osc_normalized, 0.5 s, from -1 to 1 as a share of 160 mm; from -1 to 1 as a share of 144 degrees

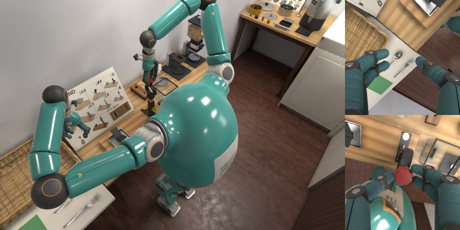R 309 -44 319, 1 1 -100, 33 -95 0, 27, tips 0 -22 146, 12 21 146, -12 22 147. L 294 383 303, 1 0 -100, -79 -61 0, 44, tips 0 31 146, 12 -30 147, -12 -30 147. Base. Camera -299 487 1059, 40 -48 -79, -73 -68 4

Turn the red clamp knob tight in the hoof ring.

[-0.010, -0.019, 0.001, -0.002, -0.006, 0.405, 0.38, 0.000, -0.038, 0.001, 0.000, 0.028, 0.001, 0.000, 0.024, 0.001, 0.000, 0.000, 0.000, 0.000, 0.000, 0.000, 0.30, 0.000, 0.000, 0.000, 0.000, 0.000, 0.000, 0.000, 0.000, 0.000, 0.000, 0.000, 0.000]
